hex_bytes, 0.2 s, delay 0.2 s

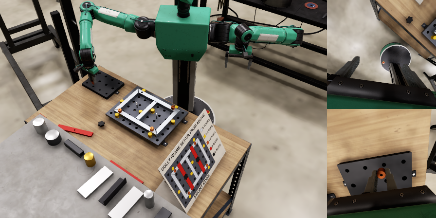R -494 1339 1494, 0 100 -1, -80 1 60, 21. L 371 1080 1301, 0 100 0, -99 0 16, 110. Base. Camera 1411, -2 74 68, 100 3 0

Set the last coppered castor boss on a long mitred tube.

7505F2768800800800FFF800800800800800800000800800800
